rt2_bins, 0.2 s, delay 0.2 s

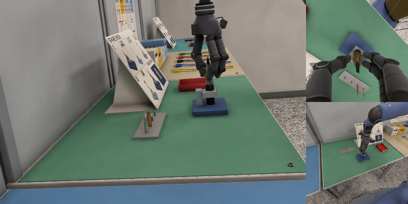R 536 -19 128, 0 1 -100, -73 69 0, 31, tips 0 -28 176, 15 26 178, -15 26 178. Base. Camera 353 1046 337, 33 -91 -26, -95 -31 -11

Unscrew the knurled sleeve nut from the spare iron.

0 127 128 127 128 128 55 204 128 128 128 128 128 128 128 128 128 128 128 128
